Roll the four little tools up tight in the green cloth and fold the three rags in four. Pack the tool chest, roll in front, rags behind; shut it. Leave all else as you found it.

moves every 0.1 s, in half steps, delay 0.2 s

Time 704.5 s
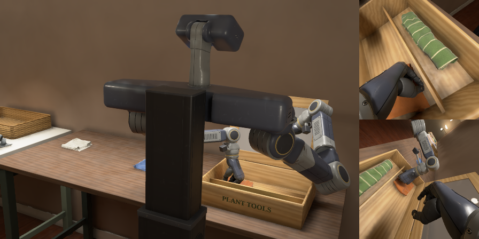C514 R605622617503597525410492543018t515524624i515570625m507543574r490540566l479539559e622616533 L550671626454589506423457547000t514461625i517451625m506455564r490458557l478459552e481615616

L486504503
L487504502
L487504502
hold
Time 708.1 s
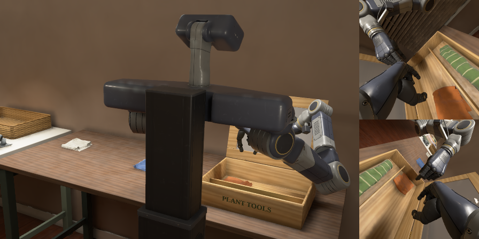C514 R605622617503597525410492543018t515524624i515570625m507543574r490540566l479539559e622616533 L572626625506599515411499545026t515482625i515425625m506456574r490460566l479461560e479608621

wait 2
B500501500
B500505500
B501510500
L494498500 B501515500
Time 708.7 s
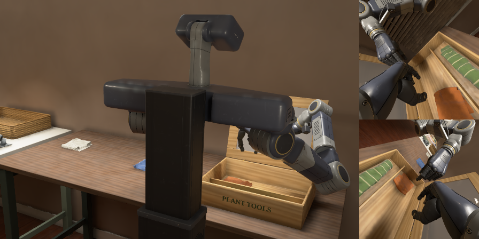C514 R605622617503597525410492543018t515524624i515570625m507543574r490540566l479539559e621616533 L572625625508599515411500545026t515482625i515425625m506456574r490460566l479461560e479608620

B501519500
B501524500
B502530500
B502534500
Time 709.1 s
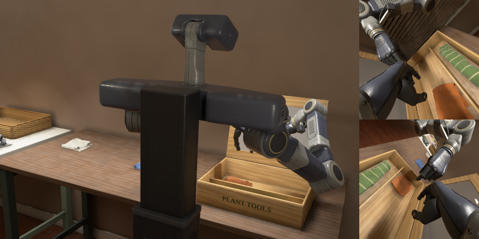C514 R601622619503597525410491543018t515524624i515570625m507543574r490540566l479539559e616616536 L568625627507599515411500545026t515482625i515425625m506456574r490460566l479461560e473608623

B502538500
B502542500
B502547500
B502551500
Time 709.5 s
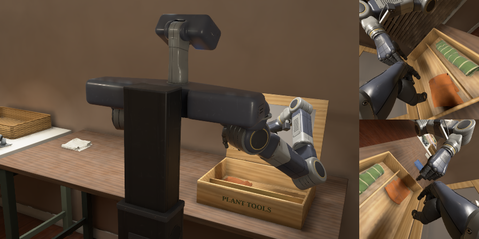C514 R587622627503597525410492543018t515524624i515570625m507543574r490540566l479539559e604616543 L555625635508599515411500545026t515482625i515425625m506456574r490460566l479461560e461608631

B503554500
B503557500
B503560500
B503564500
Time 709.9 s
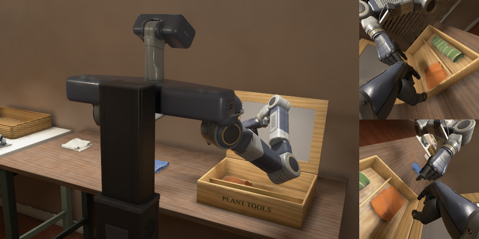C514 R568622637503597525410492543018t515524624i515570625m507543574r490540566l479539559e585616553 L536625646508599515411500545026t515482625i515425625m506456574r490460566l479461560e442608641

B504566500
B504568500
B504570500
B504572499
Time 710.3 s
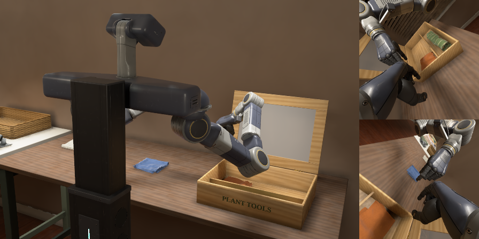C514 R544622651503597525410491543018t515524624i515570625m507543574r490540566l479539559e561616567 L512625659508599515411500545026t515482625i515425625m506456574r490460566l479461560e418608655

B504573499
B504574500
B503574500
B504574500
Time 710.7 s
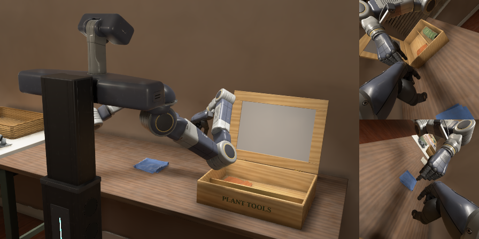C514 R517622667503597525410492543018t515524624i515570625m507543574r490540566l479539559e534616582 L485625675508599515411500545026t515482625i515425625m506456574r490460566l479461560e391608671

B504574500
B504574500
B503573500
B504572500
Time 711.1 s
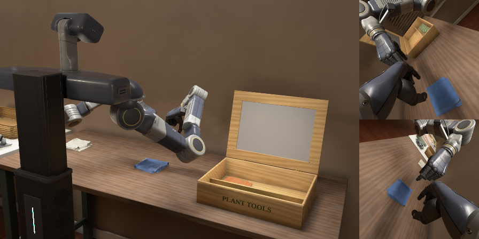C514 R489622683503597525410492543018t515524624i515570625m507543574r490540566l479539559e505616599 L456625691508599515411500545026t515482625i515425625m506456574r490460566l479461560e363608687

B504571500
B504569500
B503567500
B503564500
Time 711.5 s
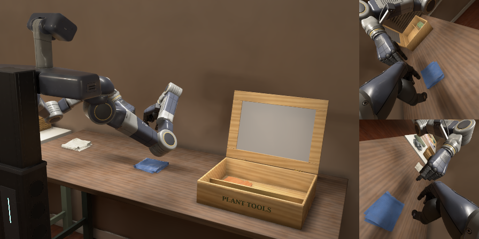C514 R461622699503597525410492543018t515524624i515570625m507543574r490540566l479539559e478616614 L429625707508599515411500545026t515482625i515425625m506456574r490460566l479461560e335608703

B503562500
B503559500
B503555500
B503551500
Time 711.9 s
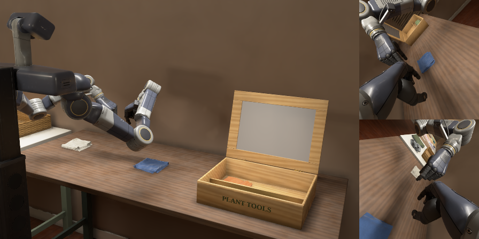C514 R439622711503597525410492543018t515524624i515570625m507543574r490540566l479539559e453616628 L407625719508599515411500545026t515482625i515425625m506456574r490460566l479461560e311608717

B503548500
B502544499
B502540500
B502536500
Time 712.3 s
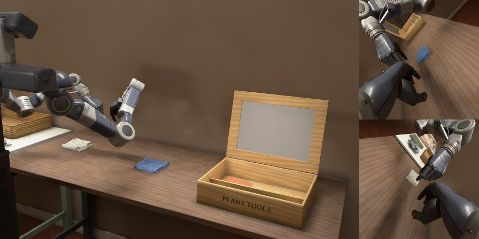C514 R416622724503597525410492543018t515524624i515570625m507543574r490540566l479539559e433616640 L384625732508599515411500545026t515482625i515425625m506456574r490460566l479461560e291608728

B502531500
B501526500
B501521500
B501517500
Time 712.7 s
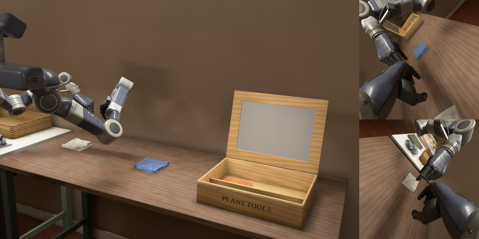C514 R402622732503597525410492543018t515524624i515570625m507543574r490540566l479539559e419616648 L370625740508599515411500545026t515482625i515425625m506456574r490460566l479461560e277608736

B501512500
B500507500
hold
hold
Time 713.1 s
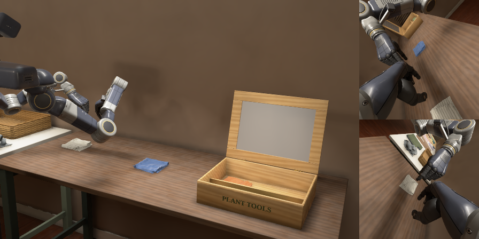C514 R396622736503597525410492543018t515524624i515570625m507543574r490540566l479539559e413616652 L364625744508599515411500545026t515482625i515425625m506456574r490460566l479461560e270608740

hold
hold
hold
hold
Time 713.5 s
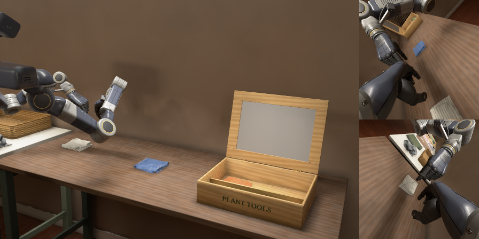C514 R396622736503597525410492543018t515524624i515570625m507543574r490540566l479539559e412616652 L363625744508599515411500545026t515482625i515425625m506456574r490460566l479461560e270608740

R487504502501500499500t500494500i500506500 L495504506t500501500i500499500
R475512504503500497500 L492508514
R462518508503500494500 L488514524501500499500
R452524513503502494500 L487518532
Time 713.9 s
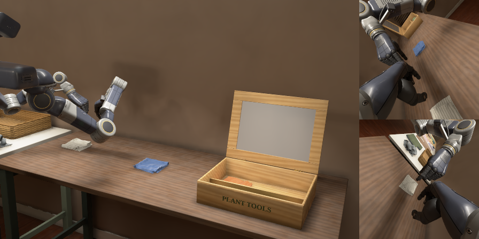C514 R395623736503597525410492543020t515523624i515571625m507543574r490540566l479539559e412616652 L363625745508599515411500545026t515482625i515425625m506456574r490460566l479461560e269608740

R445528515505502494500 L486522536503500500500
R441530516505500494500 L484524540504500498500
R441530516505500491500 L484524540
R442530515505502491500 L483524539501500499500
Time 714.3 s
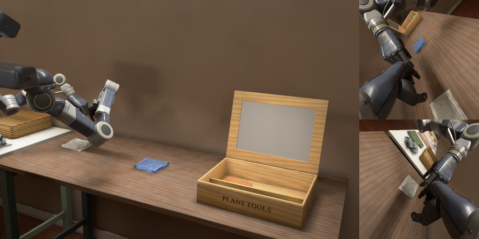C514 R387627739507596527410494544027t515518624i515576625m507543574r490540566l479539559e408621652 L361629751508598516411500545027t515482625i515424625m506456574r490460566l479461560e267610740

R442530515505502494500 L484522540503500497500
R441530516505500494500 L484522540
R443530517505500494500e483508512 L484524540503500500500
R445532520504500493500 L484524540503500500500
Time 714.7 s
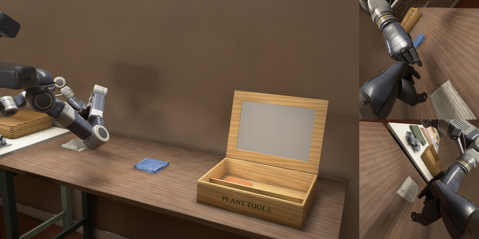C514 R374635743513594531411498545027t515518624i515576625m507543574r490540566l479539559e403625654 L358635761510598518411501545027t515482625i515424625m506456574r490460566l479461560e265612739

R448532523504500496500 L486524539504500498500
R450532524 L484524537
R451534526503500500500 L484526534503500500500
R451534528 L484528532503500500500
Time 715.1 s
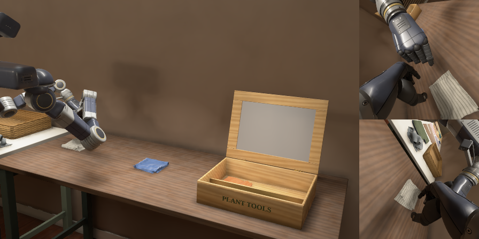C514 R362642748517593533410500545027t515518624i515576625m507543574r490540566l479539559e399627657 L355640770510597520411500545027t515482625i515424625m506456574r490460566l479461560e264612738

R451532528503500500500 L485532527
R453532527 L485536525
R453534527503500497500 L484538520e500502500
R453532527 L484540518499500499500
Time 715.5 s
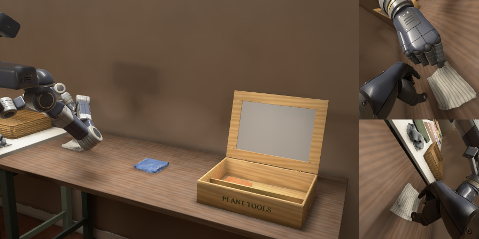C514 R351649755517592534411500545027t515518624i515576625m507543574r490540566l479539559e394628662 L352647778511597521411500545027t515482625i515424625m506456574r490460566l479461560e264613738

R457528525503500500500 L485538516
R464524521 L488532510499500501500
R472518515 L492522506
R480512509503500500500 L494516503
